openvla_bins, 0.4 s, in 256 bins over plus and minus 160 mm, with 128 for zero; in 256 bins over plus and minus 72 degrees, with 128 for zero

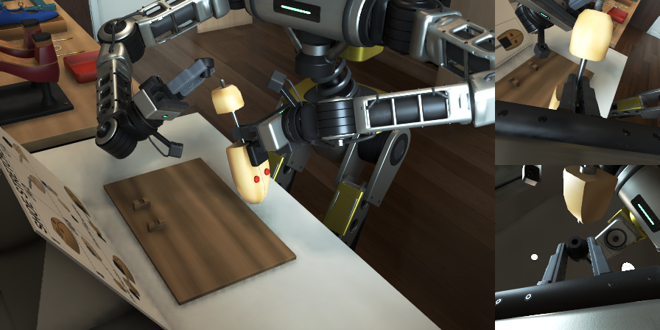R -79 -168 1006, 78 -58 -25, 27 -4 96, 32. L -12 -60 1035, -73 6 68, 60 -42 68, 7. Base. Camera 1418, 0 -85 -53

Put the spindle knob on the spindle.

143 122 125 146 108 103 2 128 128 128 128 128 128 1 128 128 128
